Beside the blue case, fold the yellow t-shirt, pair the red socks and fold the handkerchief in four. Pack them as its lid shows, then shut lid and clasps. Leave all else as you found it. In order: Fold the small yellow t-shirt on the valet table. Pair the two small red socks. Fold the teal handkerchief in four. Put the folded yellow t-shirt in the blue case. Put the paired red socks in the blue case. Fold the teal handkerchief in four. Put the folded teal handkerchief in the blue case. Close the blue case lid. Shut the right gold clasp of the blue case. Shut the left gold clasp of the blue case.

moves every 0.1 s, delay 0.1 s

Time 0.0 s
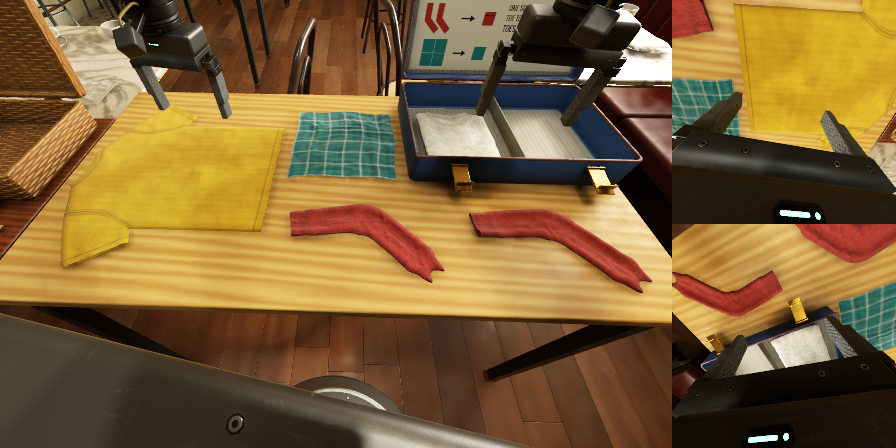C554 R570563350500600500402500522110e595488292 L439573371500600500402500522110e400494322 E512554

hold
E490490
E466464
E436432
E413408
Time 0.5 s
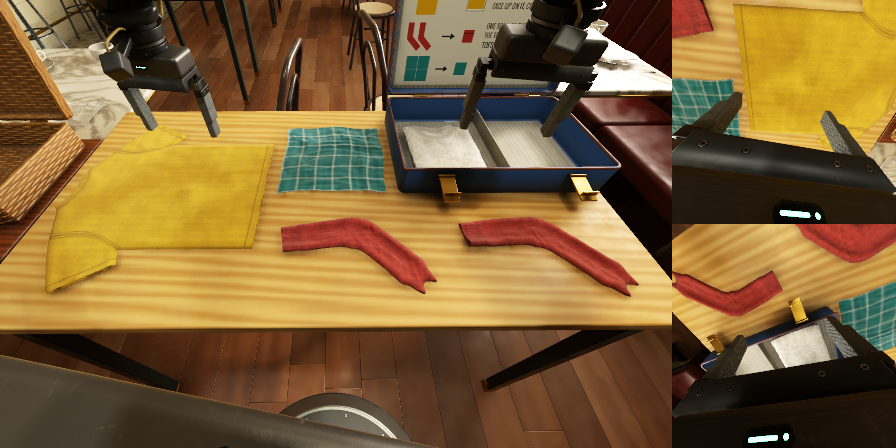C549 R562564354500600500401500515110e591489297 L429574365500600500401500515110e394496314 E508549

E408403
E424420
hold
hold
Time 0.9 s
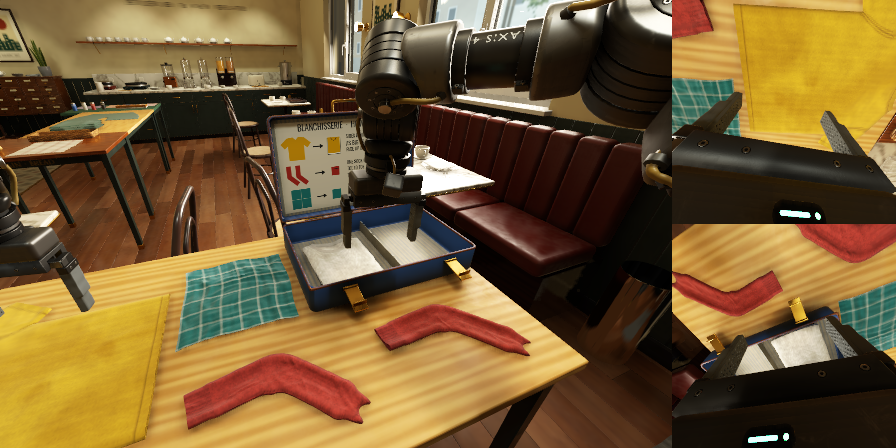C528 R516570364500600500402500479110e563496321 L388581328500600500402500479110e373502268 E488528

hold
hold
hold
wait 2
R502498510506499502500
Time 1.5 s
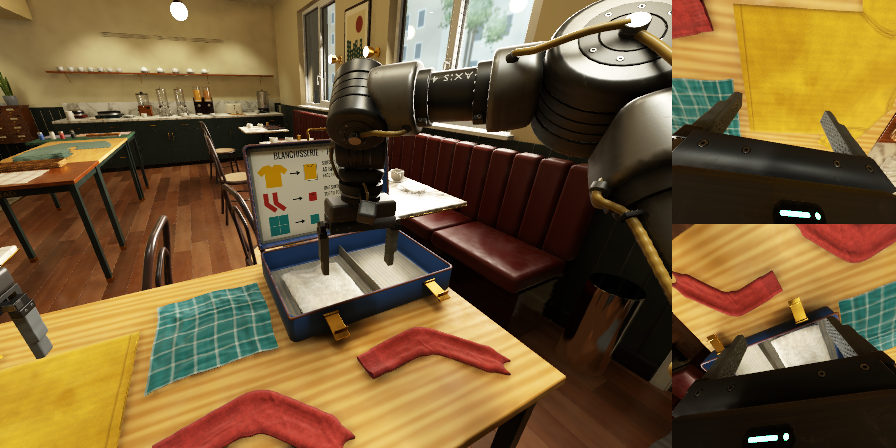C525 R510571364500600500403500475110e559496324 L384582323500600500403500475110e372503262 E485525

R504497521513498505500
R505496526516497506500
R506495526516497506500
R505495525516497506500
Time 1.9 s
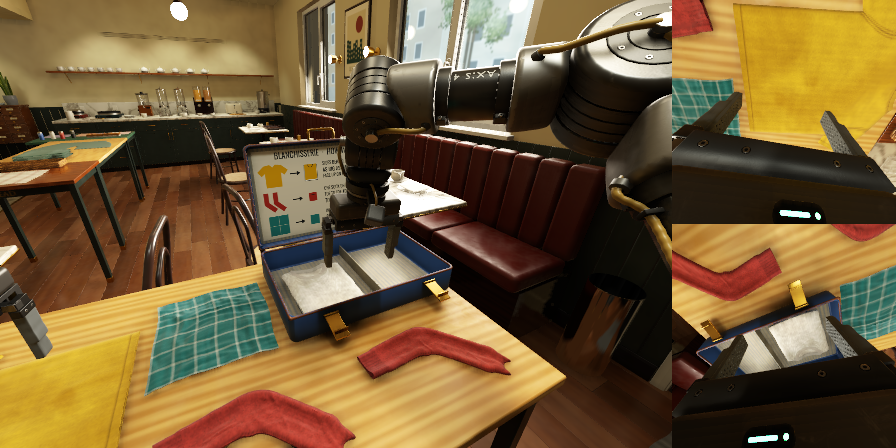C525 R512570371495599514404499472110e566497324 L384582323500600500403500475110e372503262 E485525

R504494525516497506500
R504494525515497506500
R504494525515497506500e522504499
R504495525516497506500e523505499
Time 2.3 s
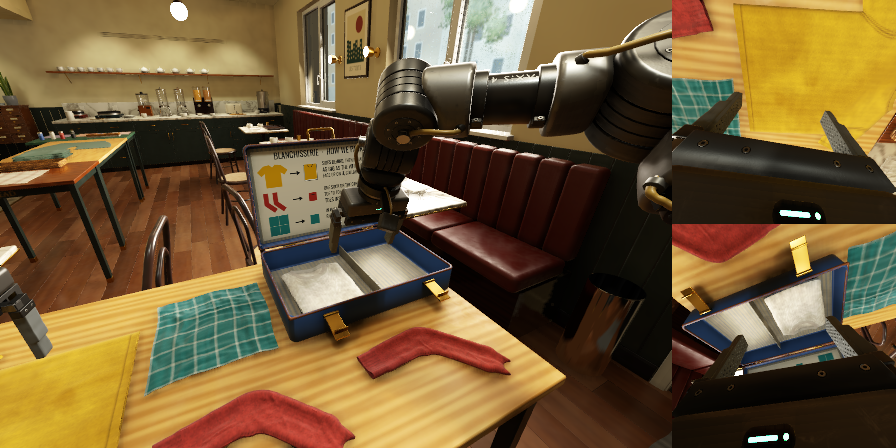C525 R513568382486593535405498468110e576498324 L384582323500600500403500475110e372503262 E485525

R505494524516497506500e523507500
R505494524516497506500
R504494524516497507500
R504494525516497507500e525521507
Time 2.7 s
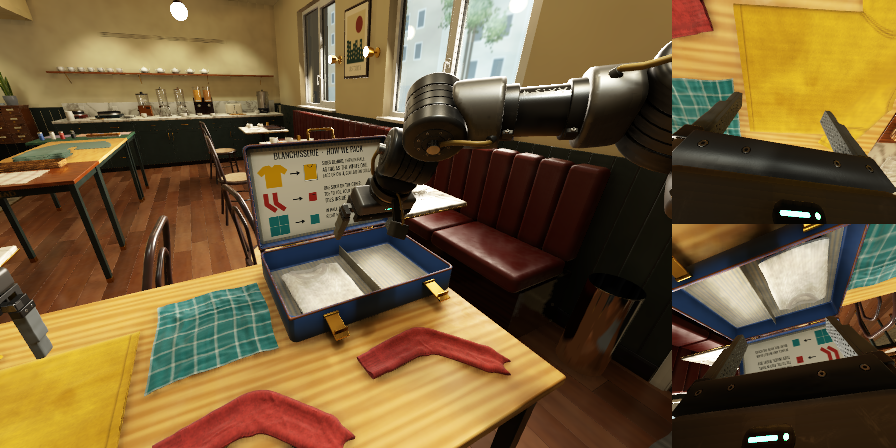C525 R515566392477581554407498463110e585501324 L384582323500600500403500475110e372503262 E485525

R504493525516497506500e524523507
R505493524516497506500e522521505
R505493523516497506500
R505492523516497506500
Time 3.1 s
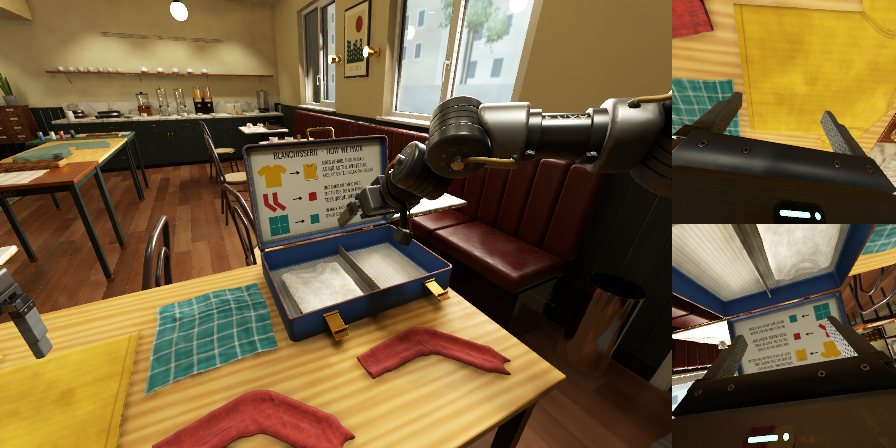C525 R517563402467564569409498458110e594509326 L384582323500600500403500475110e372503262 E485525

R505493522514498506500
R503495514509499504500
R501498505
hold
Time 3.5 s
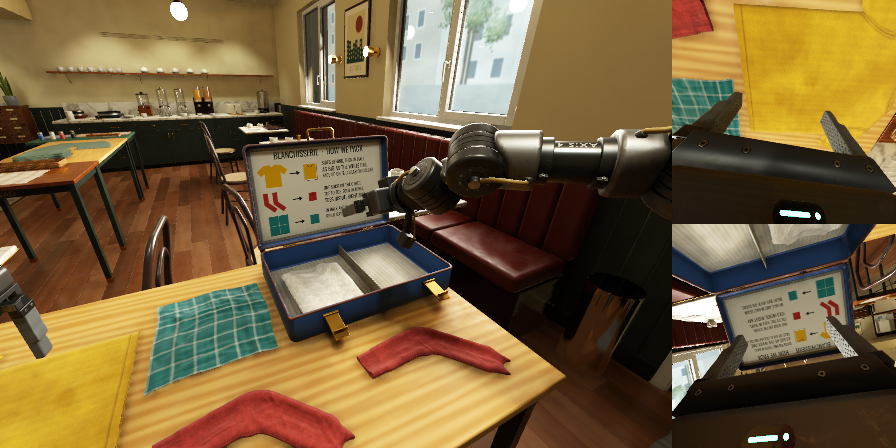C525 R519560410461547579410500456110e601517327 L384581323500600500403500475110e372503262 E485525

hold
hold
hold
E506502
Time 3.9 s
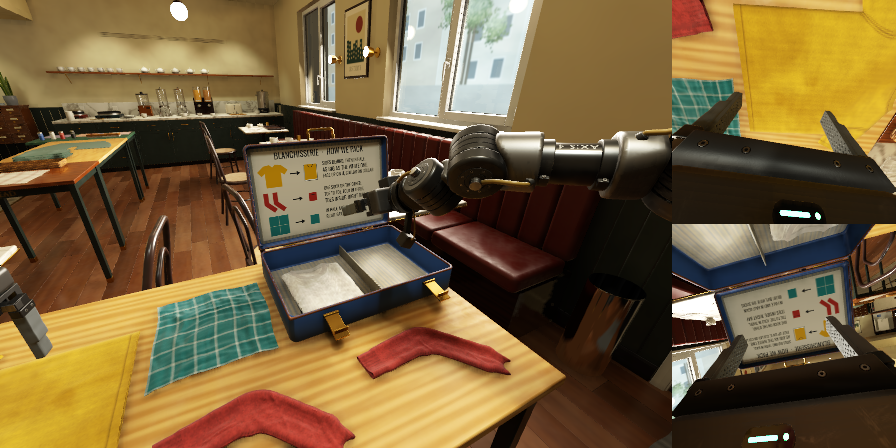C525 R519560410461547579410500456110e601517328 L384582323500600500403500475110e372503262 E485525

E527509
E558520
E592532
E622542
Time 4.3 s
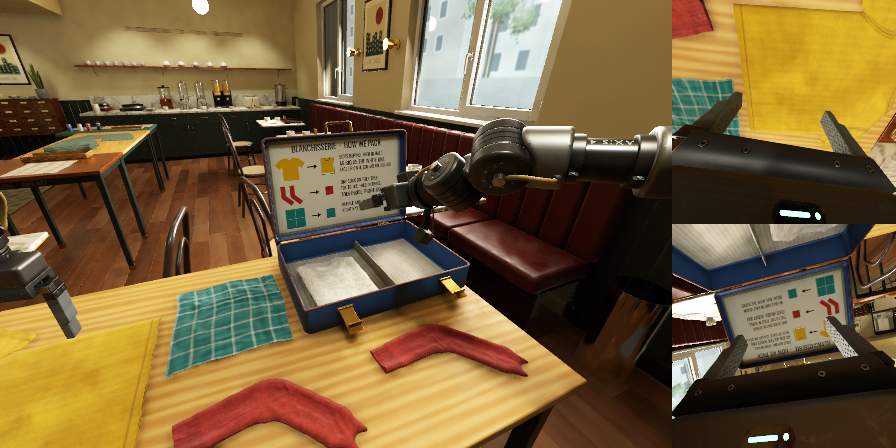C527 R535560408468547582407500464110e609516318 L392581333500600500401500484110e375502274 E490527

E641548
E649551
E644549
E628544
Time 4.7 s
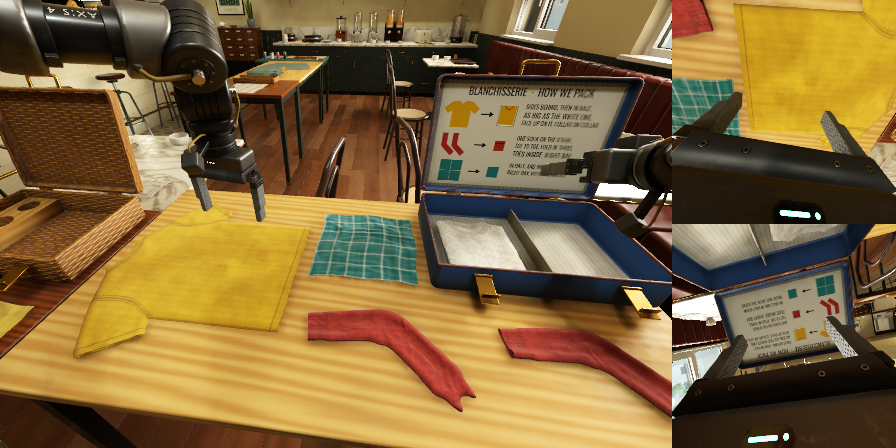C538 R622556365516547587402500518110e639513249 L462578376500600500407500538110e416499334 E522538

E601535
E566523
hold
hold
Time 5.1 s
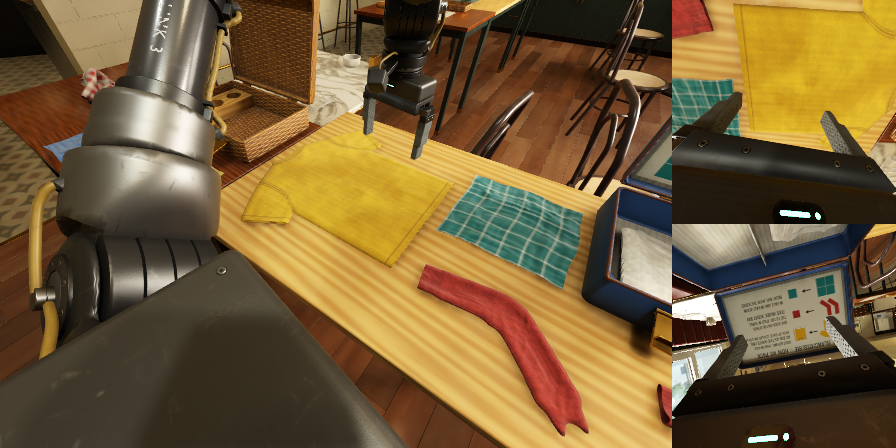C547 R670553296554547570421500561110e631510185 L532575379500600500435500576110e472496363 E549547

hold
hold
hold
hold
R491503499495495500495
